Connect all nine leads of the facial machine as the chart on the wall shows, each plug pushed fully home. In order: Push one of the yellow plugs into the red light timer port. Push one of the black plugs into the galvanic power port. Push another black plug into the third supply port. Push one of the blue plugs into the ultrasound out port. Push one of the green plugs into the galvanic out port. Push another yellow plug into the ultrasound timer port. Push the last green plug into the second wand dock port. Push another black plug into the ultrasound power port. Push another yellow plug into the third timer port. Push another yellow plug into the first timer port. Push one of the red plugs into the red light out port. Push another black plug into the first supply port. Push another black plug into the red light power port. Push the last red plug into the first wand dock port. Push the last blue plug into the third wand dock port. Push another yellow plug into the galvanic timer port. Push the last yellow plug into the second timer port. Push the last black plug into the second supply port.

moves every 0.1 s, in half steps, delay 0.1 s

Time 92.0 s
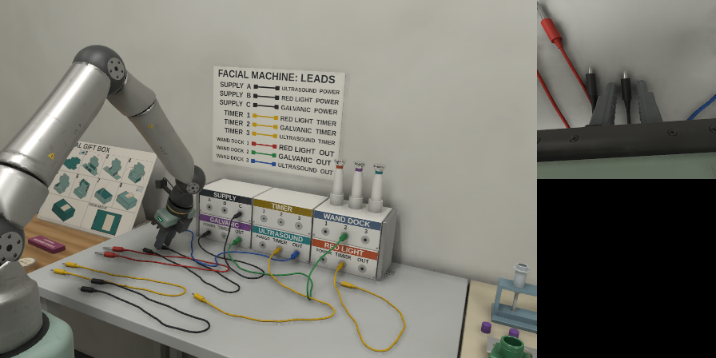C514 R431624544462589524553500585024e416505481

R500502500
hold
R500500500498498499476
hold
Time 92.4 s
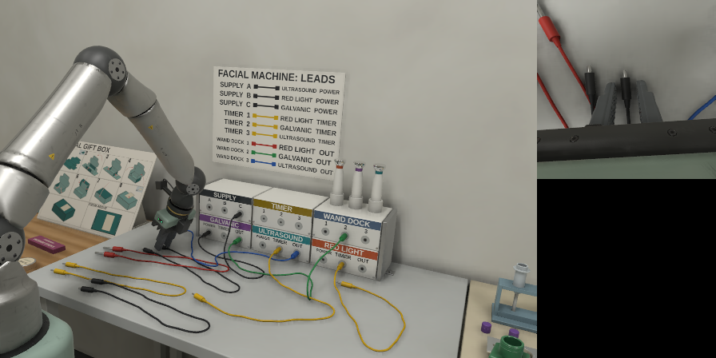C514 R431624544462589524553500585012e417505481

R500500500500500500500
R500500500
hold
R500498500
R500494500
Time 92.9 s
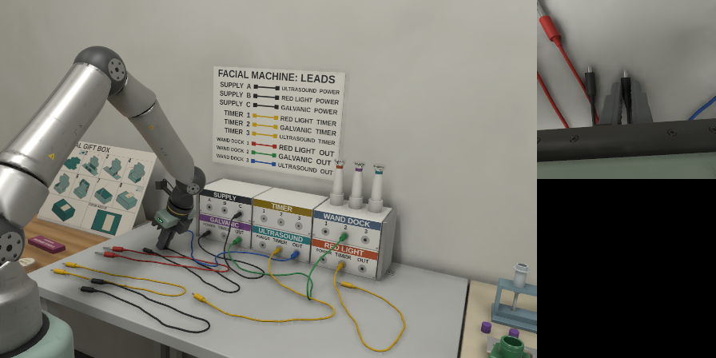C514 R431624544462589524553500585010e417505481

R500484500
R500472500500502500500
R504458500500510500500
R511446500500518500500
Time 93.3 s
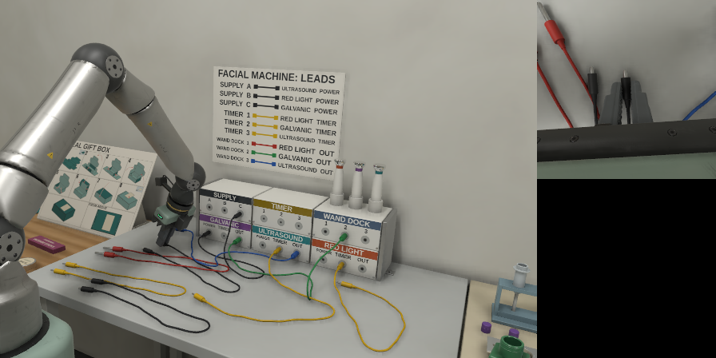C514 R431621544462589524554500584010e416503479

R519436497500526500500
R526430495500532500500
R533430494500534500500
R537432494500534500500
